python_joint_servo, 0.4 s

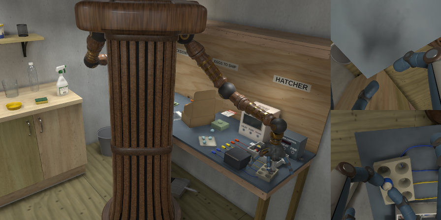R joints 92 39 72 72 -36 -87 -143, -332 -722 900, 0 -1 -100, 97 -23 0, 19, tips 0 -19 163, 117 0 177, 0 19 162, -121 0 175. L joints 27 53 -78 78 51 -92 94, 729 88 1019, 0 0 -100, -67 -74 1, 46, tips 0 32 163, 144 0 159, 0 -33 163, -146 0 157. Torso joints 602. Base. Camera -1605 -21 1858, 91 -7 -42, -6 -100 3
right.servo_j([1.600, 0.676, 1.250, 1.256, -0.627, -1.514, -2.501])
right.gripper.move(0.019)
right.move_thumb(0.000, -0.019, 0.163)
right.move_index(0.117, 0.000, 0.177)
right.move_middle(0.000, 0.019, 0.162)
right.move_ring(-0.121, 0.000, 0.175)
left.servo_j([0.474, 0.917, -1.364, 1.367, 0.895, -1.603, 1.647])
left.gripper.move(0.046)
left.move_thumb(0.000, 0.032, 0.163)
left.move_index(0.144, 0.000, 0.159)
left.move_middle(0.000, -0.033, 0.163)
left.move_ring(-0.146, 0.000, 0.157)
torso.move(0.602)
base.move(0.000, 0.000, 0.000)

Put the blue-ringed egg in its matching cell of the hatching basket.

right.servo_j([1.384, 0.658, 1.286, 1.422, -0.627, -1.623, -2.403])
right.gripper.move(0.004)
right.move_thumb(0.000, -0.015, 0.159)
right.move_index(0.116, 0.000, 0.177)
right.move_middle(0.000, 0.012, 0.158)
right.move_ring(-0.121, 0.000, 0.176)
left.servo_j([0.474, 0.916, -1.364, 1.366, 0.894, -1.601, 1.646])
left.move_thumb(0.000, 0.033, 0.163)
left.move_index(0.147, 0.000, 0.156)
left.move_ring(-0.146, 0.000, 0.158)
torso.move(0.603)
